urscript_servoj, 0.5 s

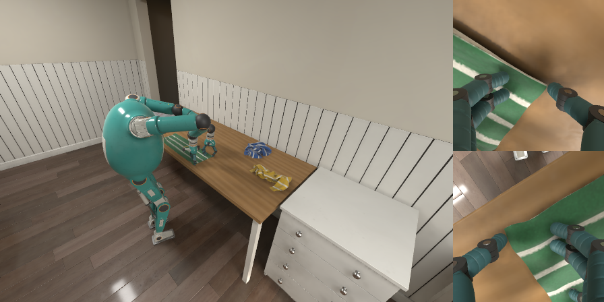R joints 98 54 -116 124 75 -49 14, 331 -150 820, 1 5 -100, 21 98 5, 51, tips 0 -35 145, 12 34 147, -12 34 146. L joints 95 -2 -96 40 -77 73 12, 477 -120 822, -3 3 -100, 69 -73 -4, 46, tips 0 32 145, 12 -31 147, -12 -31 146. Torso joints 486. Base. Camera -93 -1304 1666, 45 72 -52, 86 -50 5
servoj([1.7173, 0.9379, -2.0208, 2.1592, 1.3122, -0.8570, 0.2483]) # right
rq_move(151) # right
set_thumb([0.000, -0.035, 0.145]) # right
set_index([0.012, 0.034, 0.147]) # right
set_middle([-0.012, 0.034, 0.146]) # right
servoj([1.6625, -0.0356, -1.6713, 0.6899, -1.3451, 1.2751, 0.2104]) # left
rq_move(163) # left
set_thumb([0.000, 0.032, 0.145]) # left
set_index([0.012, -0.031, 0.147]) # left
set_middle([-0.012, -0.031, 0.146]) # left
set_torso([0.486])
set_base([0.000, 0.000, 0.0000])

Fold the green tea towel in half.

servoj([1.7123, 0.9352, -2.0214, 2.1560, 1.3066, -0.8558, 0.2504]) # right
rq_move(152) # right
servoj([1.6566, -0.0417, -1.6731, 0.6784, -1.3467, 1.2723, 0.2048]) # left
rq_move(162) # left
set_middle([-0.012, -0.031, 0.147]) # left
